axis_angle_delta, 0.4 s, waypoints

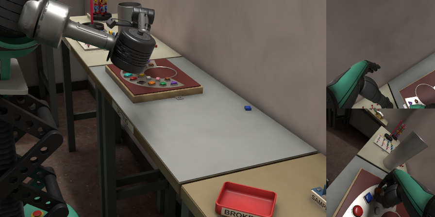R 463 119 45, 0 1 -100, 16 99 1, 8, tips 15 30 124, 15 62 125, 7 44 69, -10 41 61, -21 40 55. L 587 119 371, 0 0 -100, -100 0 0, 96, tips 15 12 123, 21 -106 124, 4 -106 125, -13 -107 122, -28 -104 102. Base. Camera -35 -1288 563, 37 83 -42, 92 -39 3

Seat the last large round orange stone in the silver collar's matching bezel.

right position: 0.0 0.0 -0.1; rotation: 0.96 0.08 -0.27 0.1; gripper: 1.2; thumb: 0.0 -0.3 0.0; index: 0.0 0.3 0.0; middle: 0.0 0.0 0.0; ring: 0.0 0.0 0.0; little: 0.0 0.0 0.0
left position: 0.0 0.0 -0.1; rotation: 0.88 -0.15 -0.46 0.1
base: 0.0 -0.1 0.0
